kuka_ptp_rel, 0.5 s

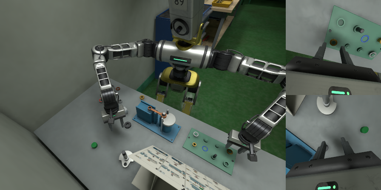R joints 104 46 -111 92 -84 67 -1, 526 -224 113, 19 10 -98, 70 -71 6, 48. L joints 109 71 -123 106 -88 75 26, 403 367 62, 0 0 -100, -11 -99 0, 45. Torso joints 347. Base. Camera 786 74 764, -60 -29 -75, -38 92 -5

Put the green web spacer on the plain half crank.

R: PTP_REL {A1 -8.93, A2 0.20, A3 2.78, A4 -21.80, A5 4.16, A6 -7.18, A7 -7.41}
